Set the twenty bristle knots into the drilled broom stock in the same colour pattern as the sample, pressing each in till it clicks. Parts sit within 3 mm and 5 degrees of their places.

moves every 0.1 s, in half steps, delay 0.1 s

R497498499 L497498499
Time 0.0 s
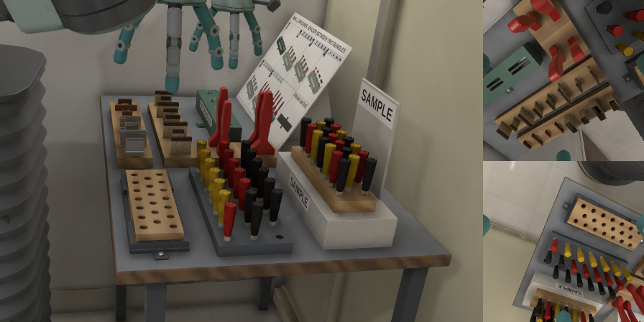C523 R480557459500600500486500599142t500418647i571541647m429541647e467518394 L500576568500600500514500401142t500582647i571459647m429459647e437522599

B500503506
B500509521
B499517538
B499523550
B499524552
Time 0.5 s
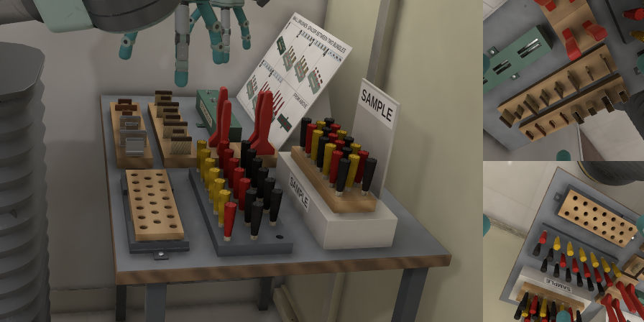C523 R481557476500600500476500597142t500418647i571541647m429541647e475518411 L490576586500600500523500403142t500582647i571459647m429459647e424522612

B499520545
B500513529
hold
hold
hold
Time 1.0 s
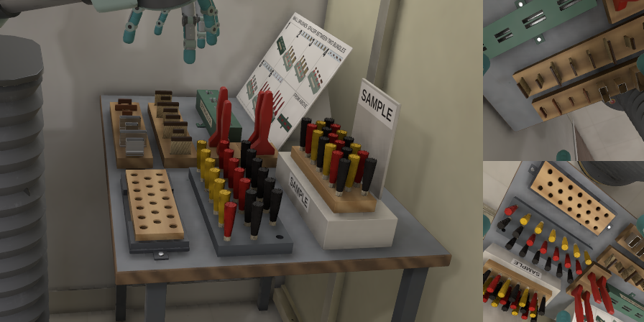C523 R479556494500600499468500595142t500418647i571541647m429541647e480518426 L479576604500600499532499405142t500582647i571459647m429459647e411522622

hold
hold
hold
hold
hold
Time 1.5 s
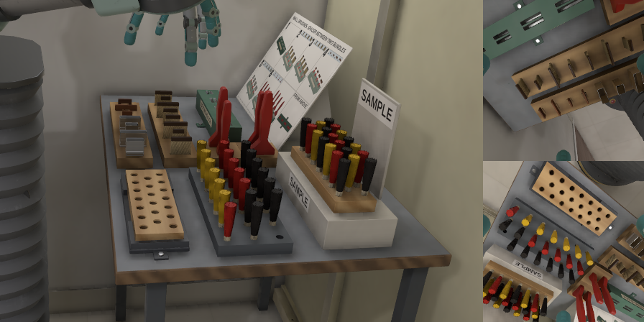C523 R480557493500600500468500595142t500418647i571541647m429541647e480518426 L479576604500600500532500405142t500582647i571459647m429459647e411522622

hold
R510502507500496500500t500507500i494497500m506497500
R519506522500492500500t500512500i490494500m510494500
R534512539500488500500t500511500i490494500m510494500
R544518548500486500500t500509499i491495499m509495499
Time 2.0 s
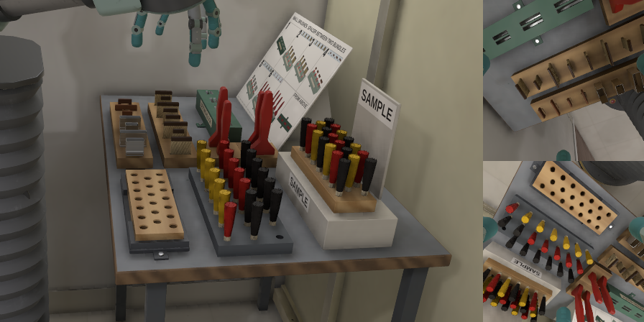C523 R482557495500600500465500594130t500427647i563536647m437536647e480518427 L479576603500600500532500405142t500582647i571459647m429459647e411522622

R553524557500486500500t500506500i491495500m509495500
R556528560501486497500t500505500i490495500m510495500
R559532561501488497500t500505500i490494500m510494500
R559534561501488497500t500507500i490494500m510494500
R559538561502488499500t500508500i490494500m510494500
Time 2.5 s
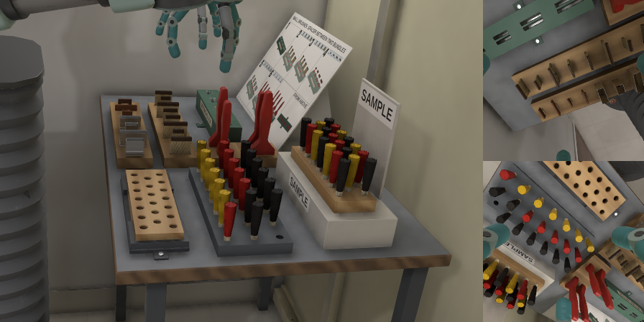C523 R495564509500600500455500589098t500438647i547528647m453528647e483520441 L479576603500600500532500405142t500582647i571459647m429459647e411522622

R556542560502486499500t500508500i490494500m510494500
R553546557502486499500t500508500i490494500m510494500
R552552555501486497500t500508500i490494500m510494500
R549556552499486498500t500509500i490494500m511494500
R546562547499486498500t500511500i489494500m511494500
